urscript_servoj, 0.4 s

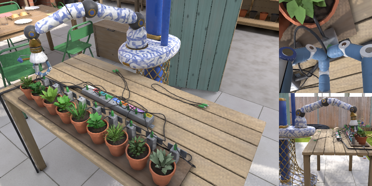R joints 16 63 -15 49 16 67 115, 660 -230 116, 6 1 -100, -80 -60 -5, 1, tips 0 -6 133, 13 4 132, -7 1 134. Torso joints 562. Base. Camera 1149 856 736, -64 -49 -58, -60 80 -1
servoj([0.2735, 1.0934, -0.2594, 0.8570, 0.2846, 1.1639, 2.0048])
rq_move(253)
set_thumb([0.000, -0.006, 0.133])
set_index([0.013, 0.004, 0.132])
set_middle([-0.007, 0.001, 0.134])
set_torso([0.562])
set_base([0.000, 0.000, 0.0000])

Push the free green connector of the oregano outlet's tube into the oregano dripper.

servoj([0.2748, 1.1328, -0.2628, 0.8010, 0.2724, 1.2109, 2.0030])
rq_move(255)
set_thumb([0.000, -0.001, 0.131])
set_index([0.006, 0.003, 0.130])
set_middle([-0.001, 0.000, 0.130])
set_base([0.000, 0.000, -0.0002])
